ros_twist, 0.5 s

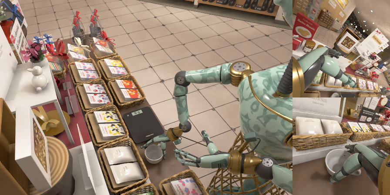R 420 -188 51, 37 39 -84, 72 -69 0, 81, tips 8 -4 104, 21 111 91, 2 90 106. L 400 57 462, 22 -96 -14, -96 -24 17, 81, tips 13 10 103, 18 -89 104, 3 -89 105. Camera 635 415 1046, -20 -69 -70, -95 30 -2

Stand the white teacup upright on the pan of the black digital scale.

right_twist: {linear: {x: 0.001, y: -0.014, z: 0.072}, angular: {x: 0.00, y: 0.00, z: -0.03}}
right_gripper: {position: 0.076}
right_thumb: {thumb_x: 0.000, thumb_y: 0.000, thumb_z: 0.000}
right_index: {index_x: 0.000, index_y: 0.000, index_z: 0.000}
right_middle: {middle_x: 0.000, middle_y: 0.000, middle_z: 0.000}
left_twist: {linear: {x: 0.001, y: 0.000, z: 0.000}, angular: {x: 0.00, y: 0.00, z: 0.00}}
left_gripper: {position: 0.081}
left_thumb: {thumb_x: 0.000, thumb_y: 0.000, thumb_z: 0.000}
left_index: {index_x: 0.000, index_y: 0.000, index_z: 0.000}
left_middle: {middle_x: 0.000, middle_y: 0.000, middle_z: 0.000}
